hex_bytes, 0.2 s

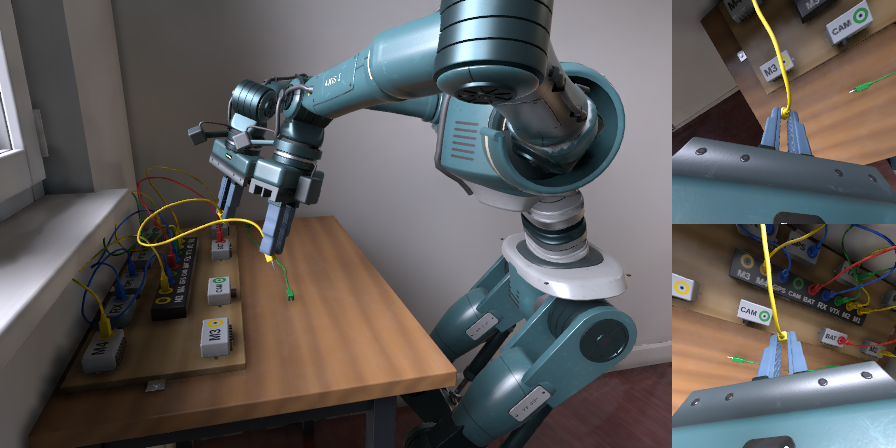R -205 231 803, -32 95 5, -68 -26 69, 11. L -93 229 615, -27 96 -11, 47 23 85, 11. Base. Camera 1155, 0 30 95, 100 0 0

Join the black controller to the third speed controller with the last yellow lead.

9C578D89F828919980FFF8DF7908AB7F39306C9FFF800800800
